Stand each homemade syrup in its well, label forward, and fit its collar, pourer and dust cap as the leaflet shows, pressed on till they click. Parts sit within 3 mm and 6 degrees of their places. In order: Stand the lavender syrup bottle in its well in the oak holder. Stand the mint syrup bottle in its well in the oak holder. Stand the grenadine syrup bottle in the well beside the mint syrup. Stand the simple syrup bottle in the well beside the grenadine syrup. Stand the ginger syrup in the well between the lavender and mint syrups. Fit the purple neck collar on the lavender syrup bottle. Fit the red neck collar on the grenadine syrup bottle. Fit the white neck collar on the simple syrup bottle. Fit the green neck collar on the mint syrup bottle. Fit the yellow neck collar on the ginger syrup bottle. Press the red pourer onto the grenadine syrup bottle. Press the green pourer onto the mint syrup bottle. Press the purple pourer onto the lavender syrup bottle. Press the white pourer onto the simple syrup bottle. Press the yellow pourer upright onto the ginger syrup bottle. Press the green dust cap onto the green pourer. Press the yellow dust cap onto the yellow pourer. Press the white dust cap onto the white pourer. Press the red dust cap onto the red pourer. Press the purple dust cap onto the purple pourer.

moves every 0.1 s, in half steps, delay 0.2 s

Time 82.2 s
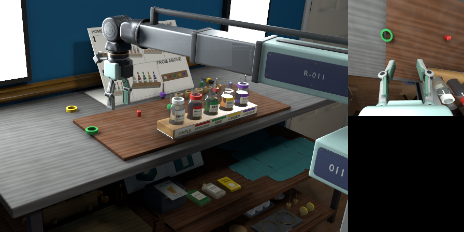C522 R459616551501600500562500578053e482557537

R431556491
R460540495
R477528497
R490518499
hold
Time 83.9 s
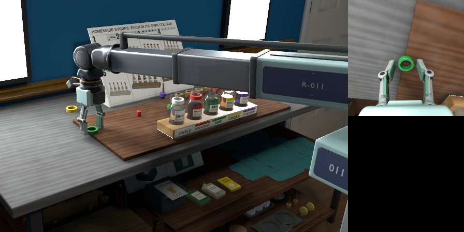C522 R441635549500600500561500579053e462575536

R500500500500500500460
R500500500500500500460
R500500500500500500490
R500488500500500500490
R505474501500500500490
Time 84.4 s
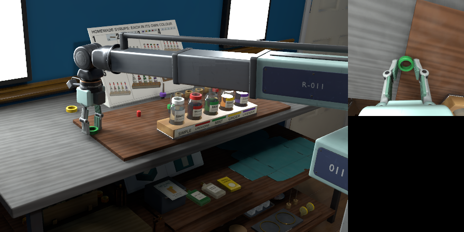C522 R441635549500600500561500579038e462575536

R517454506
R531442510
R539446512
R536458511
R526478508
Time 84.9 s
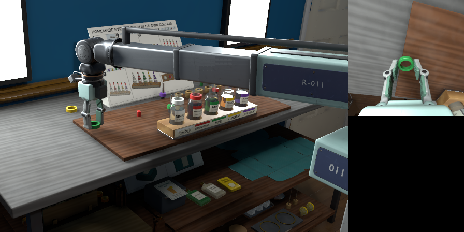C522 R444629550500600500561500579038e465570536

R514490504
hold
hold
hold
R506486503
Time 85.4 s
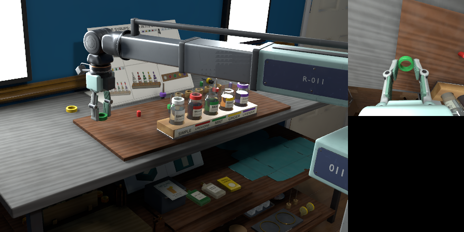C522 R449624551500600500561500579038e469566537

R517472506
R547452517
R580442528
R612438539
R633440546
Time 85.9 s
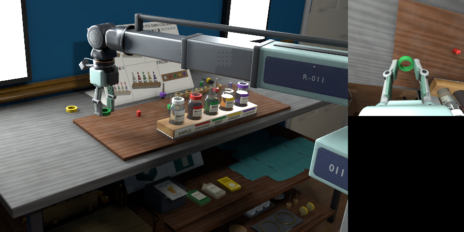C522 R453619553500600500561500579038e472562538

R642444550
R647450552
R648452553
R650452552
R649452551
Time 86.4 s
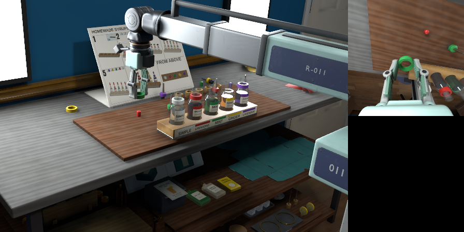C522 R480607562499600500561501579038e496552545

R649452551
R650456552
R648460553
R644470551
R633482546
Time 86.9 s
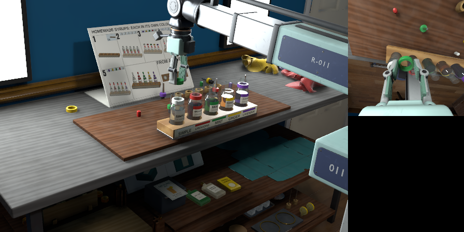C522 R513597574499600500561501579038e528542554

R604500537
R572512525
R543520515
R523520508
hold
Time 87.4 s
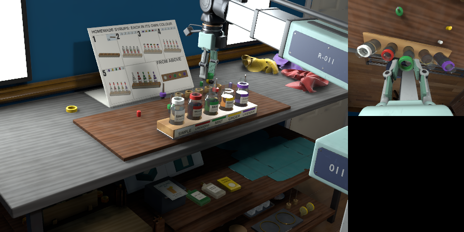C522 R532596581500600500561500579038e545541559

hold
hold
hold
R508508493
R515516487
R515522487
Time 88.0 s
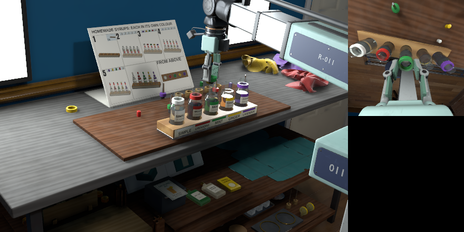C522 R534598581500600500561500579038e547543560

R509526492
R502530496
R500534500
R500536500
R500536500
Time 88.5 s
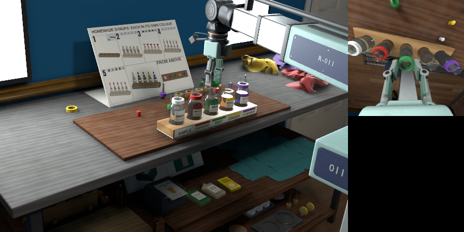C522 R536602579500600500561500579038e549547558

R500532500
R500526500
R500520500
R500514500
hold
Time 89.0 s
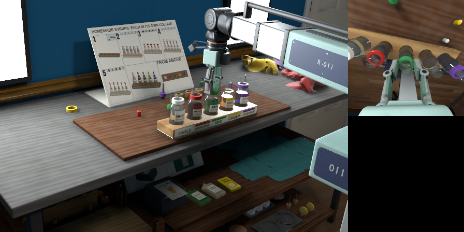C522 R536609580500600500561500579038e549553558

R500512500
hold
hold
R500508500
R500504500500500500516
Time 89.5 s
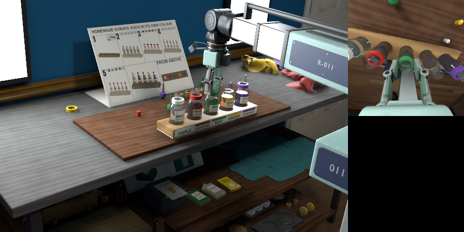C522 R536609579499600500561500579038e549553558

hold
hold
hold
R500494500
R500484500
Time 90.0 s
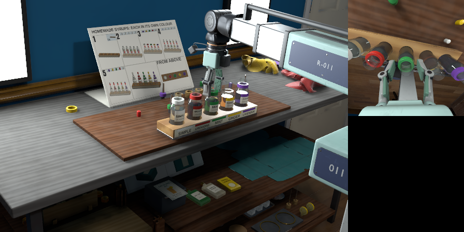C522 R536610579499600500561501579054e549554558

R498466501
R483446503
R460432507
R419442512
R383466517
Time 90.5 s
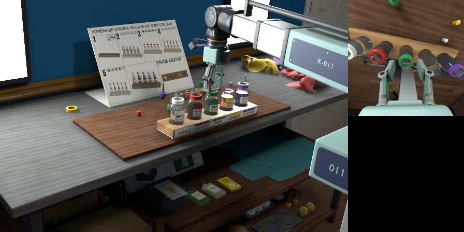C522 R536606580499600500561500579054e549550558

R355494521
R344516522
R341530524
R341538524500500500500
R341544524
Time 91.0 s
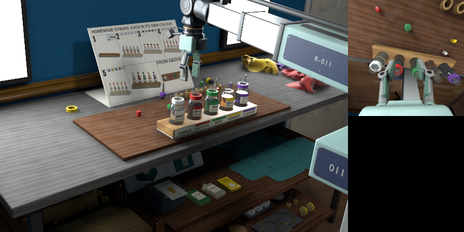C522 R514599583500600500561500579054e528544563

R342548522
R344552522
R344554522
R347556523
R346556521
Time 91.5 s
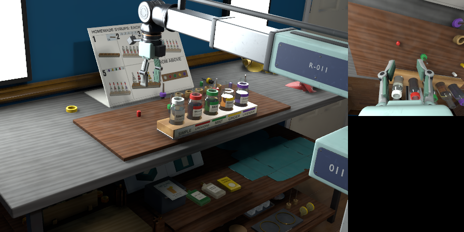C522 R482608588500600500561500579054e498552569

R346558521
R344558522
R344558522
R347556523
R355556521
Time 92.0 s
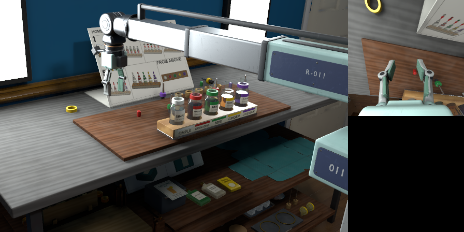C522 R450619592500600500561500579054e468562576

R366550519
R393540515
R421530511
R449518508
R469510506
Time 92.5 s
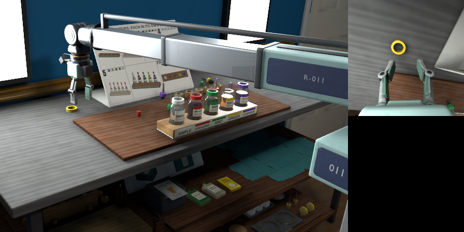C522 R422630597500600500561500579054e441571581

R483506503500502500500
hold
R497500499
hold
hold
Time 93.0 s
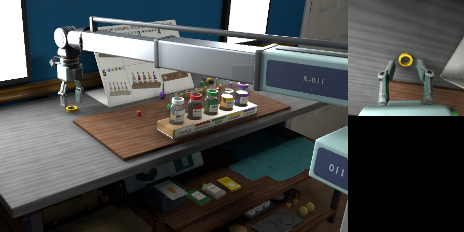C522 R415633598500600500562500579054e434574582

R500512500
R499524498
R499532498
R499528498
R500518500
hold
